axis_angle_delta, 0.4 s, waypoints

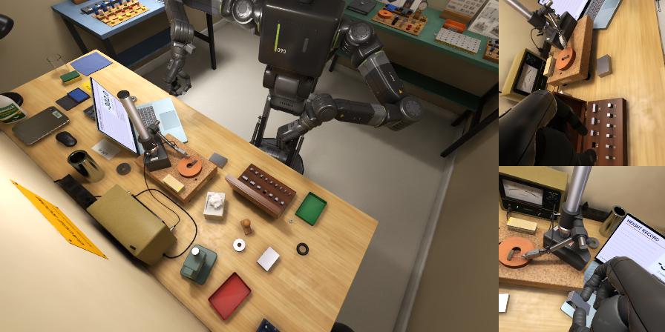R 352 -360 1055, 0 31 -95, 82 -55 -18, 3, tips 18 33 107, 18 59 108, 7 44 67, -10 42 59, -22 40 54. L 393 103 984, 13 10 -99, -34 94 5, 10, tips 15 -29 124, 16 -64 126, 7 -44 74, -10 -40 66, -21 -40 59. Base. Camera 976 143 1712, -51 -16 -84, -36 93 4

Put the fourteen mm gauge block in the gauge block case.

right position: 0.6 10.7 -3.0; rotation: 0.96 -0.28 0.09 16.5; gripper: 0.0; thumb: 0.1 0.3 -0.2; index: 0.1 -0.3 -0.2; middle: 0.0 0.0 0.0; ring: 0.0 0.0 -0.1; little: 0.0 0.0 0.0
left position: -0.5 -2.7 0.8; rotation: -0.04 0.26 -0.97 18.9; gripper: 1.0; thumb: 0.0 0.0 0.0; index: 0.0 0.0 0.0; middle: 0.0 0.0 0.0; ring: 0.0 0.0 0.0; little: 0.0 0.0 0.0
base: 0.0 0.0 0.0
